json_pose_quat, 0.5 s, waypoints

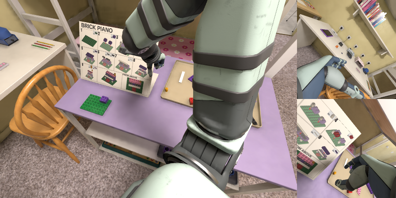R 388 -398 193, 1 1 -100, 21 -98 -1, 25, tips 13 14 105, 13 65 105, 5 37 63, -8 34 55. L 501 261 257, 78 -62 9, -61 -73 31, 81, tips 13 10 103, 18 -89 104, 3 -89 105, -11 -90 102. Base. Head -47 53. Camera 103 -54 589, 40 -44 -80, -74 -68 0
{"right": {"position": [0.388, -0.398, 0.193], "rotation": [0.003, -0.995, -0.103, -0.005], "gripper": 0.025, "thumb": [0.013, 0.014, 0.105], "index": [0.013, 0.065, 0.105], "middle": [0.005, 0.037, 0.063], "ring": [-0.008, 0.034, 0.055]}, "left": {"position": [0.501, 0.261, 0.257], "rotation": [0.350, 0.665, -0.118, 0.649], "gripper": 0.081, "thumb": [0.013, 0.010, 0.103], "index": [0.018, -0.089, 0.104], "middle": [0.003, -0.089, 0.105], "ring": [-0.011, -0.090, 0.102]}, "base": [0.000, 0.000, 0.000], "head": [-0.827, 0.928]}

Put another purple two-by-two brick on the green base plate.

{"right": {"position": [0.254, -0.548, 0.189], "rotation": [0.005, -0.999, -0.031, -0.003]}, "left": {"position": [0.501, 0.260, 0.257]}, "head": [-0.825, 0.928]}
